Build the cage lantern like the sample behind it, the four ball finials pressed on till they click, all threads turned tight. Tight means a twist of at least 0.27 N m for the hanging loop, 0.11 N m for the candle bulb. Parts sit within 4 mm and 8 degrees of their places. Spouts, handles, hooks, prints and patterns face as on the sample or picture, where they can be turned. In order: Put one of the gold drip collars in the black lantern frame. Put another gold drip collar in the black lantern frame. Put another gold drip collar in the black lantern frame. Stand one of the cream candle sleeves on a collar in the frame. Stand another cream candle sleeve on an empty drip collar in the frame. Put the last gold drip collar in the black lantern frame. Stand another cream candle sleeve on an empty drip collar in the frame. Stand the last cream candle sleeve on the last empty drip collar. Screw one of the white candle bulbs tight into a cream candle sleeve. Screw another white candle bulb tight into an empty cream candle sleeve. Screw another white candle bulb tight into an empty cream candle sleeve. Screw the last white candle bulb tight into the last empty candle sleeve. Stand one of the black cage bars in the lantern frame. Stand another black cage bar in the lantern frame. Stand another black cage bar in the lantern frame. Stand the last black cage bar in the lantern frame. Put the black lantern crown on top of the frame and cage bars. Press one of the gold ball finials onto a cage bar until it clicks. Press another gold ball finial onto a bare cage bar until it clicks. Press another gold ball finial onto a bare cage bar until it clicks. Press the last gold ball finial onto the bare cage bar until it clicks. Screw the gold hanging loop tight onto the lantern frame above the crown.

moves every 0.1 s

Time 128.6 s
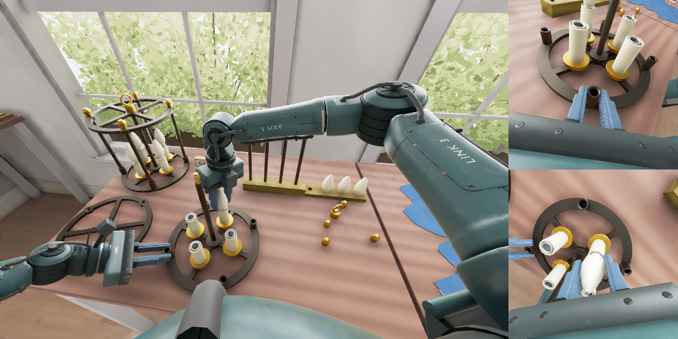C541 R479605329489599491571514569034e556537319 L446627304580550533538500408020e369558232

hold
R500501499499506500500
R500501499499509500500
R500501499499507500500
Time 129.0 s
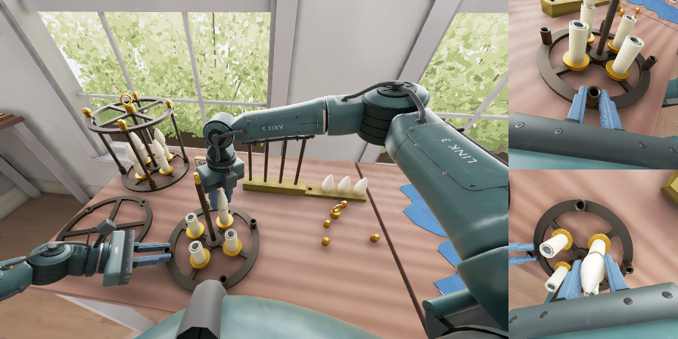C541 R479605329489599491575514564034e557537319 L446627304580550533538500408020e369558232

hold
hold
R499501499499505500500
R499501499499509500500
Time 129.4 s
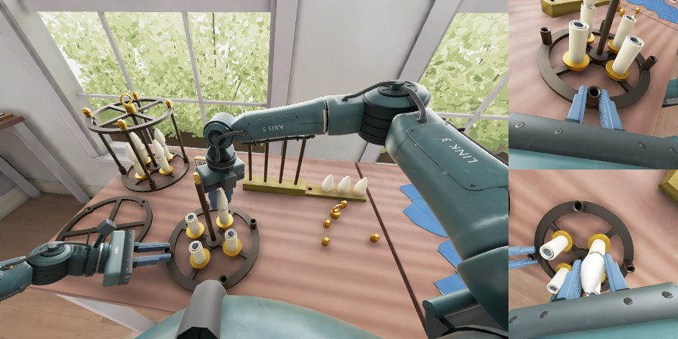C541 R479605330488599492579514559034e557537319 L446627304580550533538500408020e369558232

hold
R500501499498503501500
hold
hold
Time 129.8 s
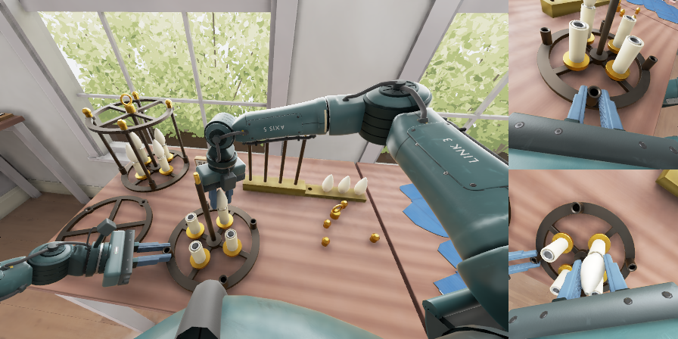C541 R479606330488599492582515556033e557537319 L446627304580550533538500408020e369558232

R500500499499504500500
R500500499499508500500
R500500499499507500500
hold
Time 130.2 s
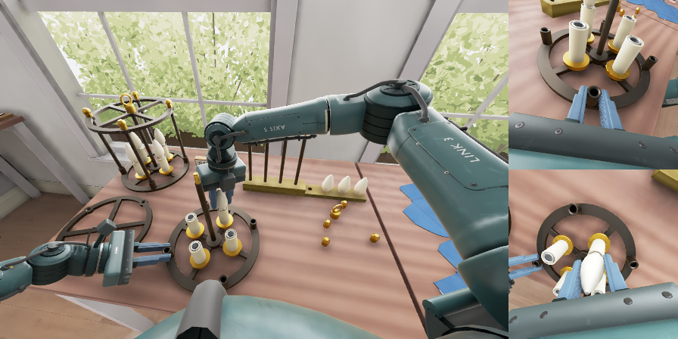C541 R479605329488599493586514550033e557536319 L446627304580550533538500408020e369558232

hold
R499500499499505501492
R499501499499509501500
hold
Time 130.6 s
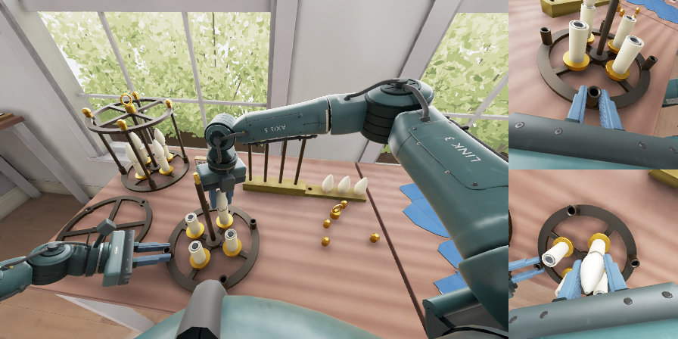C541 R479606329487599494588514545033e558536319 L446627304580550533538500408020e369558232

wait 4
R500500500500500500500
hold
hold
hold
R500500500500500500514
hold
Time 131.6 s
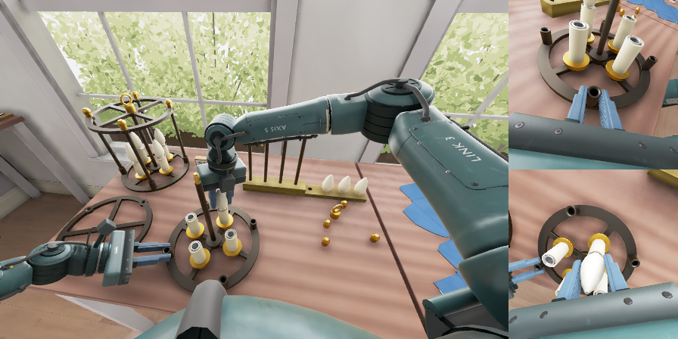C541 R479605329487599494588514545034e558536319 L446627304580550533538500408020e369558232

hold
hold
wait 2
R500495500499502500500
R499482500498503501500
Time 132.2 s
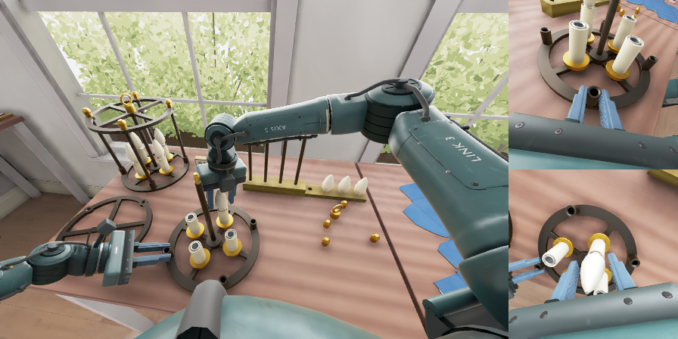C541 R479605329487599494588514545046e558536319 L446627304580550533538500408020e369558232

R503469501499502500500
R512461504501499498500
R523463508502497497500
R536474512502497497500
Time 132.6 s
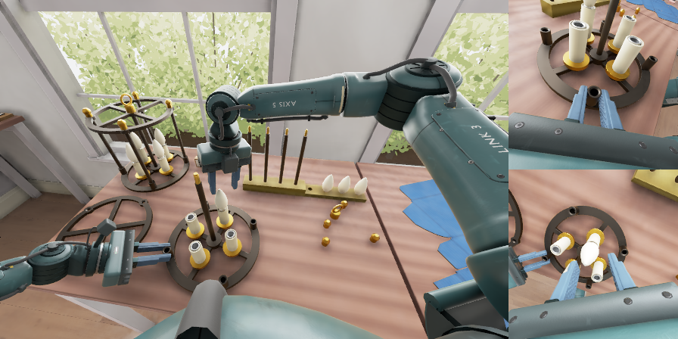C541 R483592330488599494589513544046e563528318 L446627304580550533538500408020e369558232

R546486515501498497500
R549496516501497498500
R550500517501497497500
R550502517502497497500
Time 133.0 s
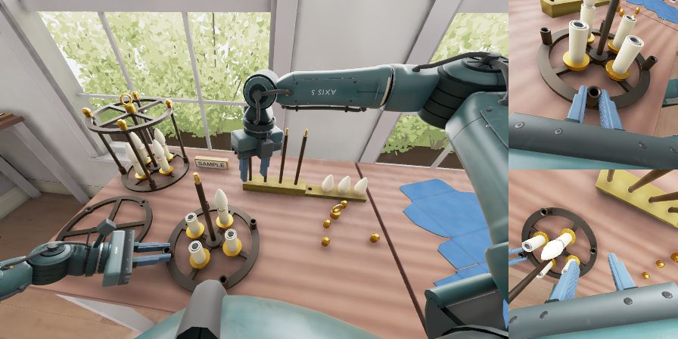C541 R502587337492600496587509548046e579527315 L446627304580550533538500408020e369558232

R549502517502496497500
R550502518502494496500e531500487
R550503519502493496500e527500487
R549503520503491496500
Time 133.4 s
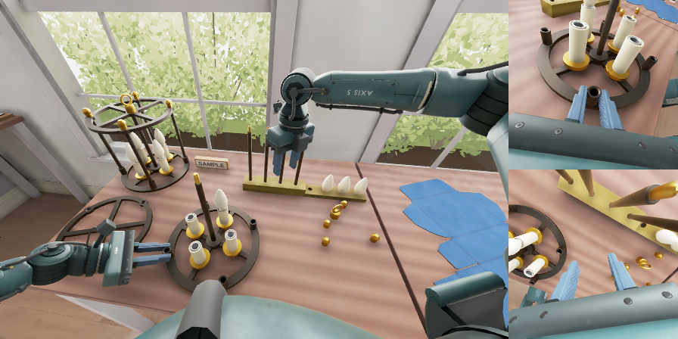C541 R526588345498600499583502555046e592528309 L446627304580550533538500408020e369558232

R549505520503490495500
R549507521503490495500
R548510521503490496500
R547513519504490496500
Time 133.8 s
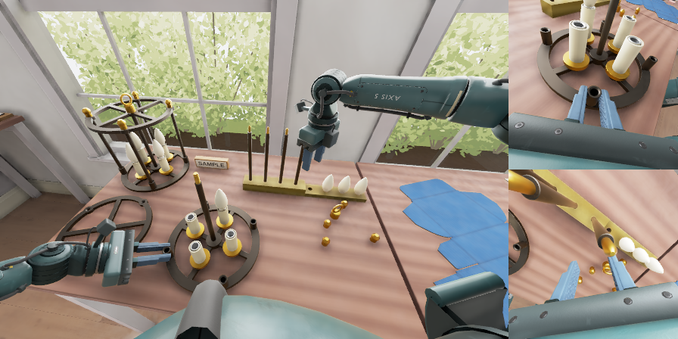C541 R547591354504600503574495567046e602531304 L446627304580550533538500408020e369558232

R546516518504491496500
R543522517504490497500e515507489
R535527514503490497500
R520528508502492498500
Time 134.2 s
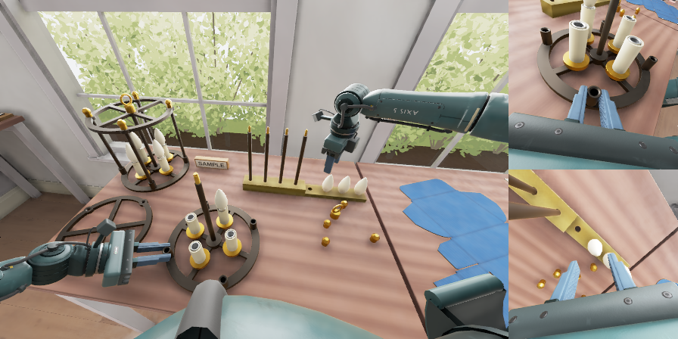C541 R565600361508599509563488576046e608535299 L446627304580550533538500408020e369558232

R508524503502496499500
R502513501
hold
hold
hold
